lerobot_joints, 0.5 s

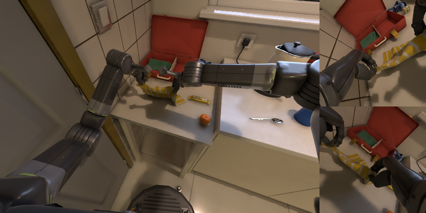R joints 96 25 -106 96 51 -59 91, 559 -28 959, 6 17 -98, 100 -3 5, 0, tips 16 43 121, 23 56 124, 6 54 124, -10 43 56, -22 42 51. L joints 47 12 -21 87 22 -86 8, 605 146 957, 5 -1 -100, -97 25 -5, 0, tips 17 -43 122, 24 -56 125, 6 -56 124, -10 -43 56, -22 -42 51. Torso joints 321. Base. Head 4 49. Camera 81 11 1407, 64 5 -77, 8 -100 0
{"right_j1.pos": 95.8, "right_j2.pos": 25.0, "right_j3.pos": -106.4, "right_j4.pos": 95.6, "right_j5.pos": 51.4, "right_j6.pos": -58.5, "right_j7.pos": 91.3, "right_grip.pos": 0, "right_thumb_x.pos": 16.1, "right_thumb_y.pos": 43.1, "right_thumb_z.pos": 121.5, "right_index_x.pos": 22.9, "right_index_y.pos": 56.2, "right_index_z.pos": 124.4, "right_middle_x.pos": 6.0, "right_middle_y.pos": 54.1, "right_middle_z.pos": 123.6, "right_ring_x.pos": -10.0, "right_ring_y.pos": 43.3, "right_ring_z.pos": 55.7, "right_little_x.pos": -21.9, "right_little_y.pos": 42.0, "right_little_z.pos": 51.0, "left_j1.pos": 46.6, "left_j2.pos": 12.0, "left_j3.pos": -21.1, "left_j4.pos": 87.4, "left_j5.pos": 21.8, "left_j6.pos": -85.8, "left_j7.pos": 8.5, "left_grip.pos": 0, "left_thumb_x.pos": 16.5, "left_thumb_y.pos": -43.3, "left_thumb_z.pos": 122.1, "left_index_x.pos": 23.5, "left_index_y.pos": -56.5, "left_index_z.pos": 124.7, "left_middle_x.pos": 5.7, "left_middle_y.pos": -56.4, "left_middle_z.pos": 124.1, "left_ring_x.pos": -9.8, "left_ring_y.pos": -42.6, "left_ring_z.pos": 55.9, "left_little_x.pos": -22.0, "left_little_y.pos": -41.6, "left_little_z.pos": 51.0, "t1.pos": 320.6, "forward.pos": 0.0, "left.pos": 0.0, "turn_left.pos": 0.0, "pan.pos": 4.4, "tilt.pos": 49.0}

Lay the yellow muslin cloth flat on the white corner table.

{"right_j1.pos": 95.8, "right_j2.pos": 25.1, "right_j3.pos": -106.4, "right_j4.pos": 95.6, "right_j5.pos": 51.5, "right_j6.pos": -58.5, "right_j7.pos": 91.3, "right_grip.pos": 0, "right_thumb_x.pos": 16.2, "right_thumb_y.pos": 51.3, "right_thumb_z.pos": 118.3, "right_index_x.pos": 22.0, "right_index_y.pos": 50.5, "right_index_z.pos": 122.2, "right_middle_x.pos": 5.7, "right_middle_y.pos": 49.7, "right_middle_z.pos": 121.5, "right_ring_x.pos": -10.2, "right_ring_y.pos": 43.6, "right_ring_z.pos": 55.5, "right_little_x.pos": -21.5, "right_little_y.pos": 42.0, "right_little_z.pos": 51.1, "left_j1.pos": 45.2, "left_j2.pos": 7.9, "left_j3.pos": -16.1, "left_j4.pos": 87.4, "left_j5.pos": 17.5, "left_j6.pos": -87.4, "left_j7.pos": 4.2, "left_grip.pos": 0, "left_thumb_x.pos": 16.6, "left_thumb_y.pos": -53.3, "left_thumb_z.pos": 118.1, "left_index_x.pos": 22.8, "left_index_y.pos": -51.4, "left_index_z.pos": 123.2, "left_middle_x.pos": 5.5, "left_middle_y.pos": -51.0, "left_middle_z.pos": 121.4, "left_ring_x.pos": -9.9, "left_ring_y.pos": -42.7, "left_ring_z.pos": 55.6, "left_little_x.pos": -21.7, "left_little_y.pos": -41.6, "left_little_z.pos": 51.0, "t1.pos": 320.5, "forward.pos": 0.2, "left.pos": -1.1, "turn_left.pos": -0.1, "pan.pos": 4.5, "tilt.pos": 49.0}
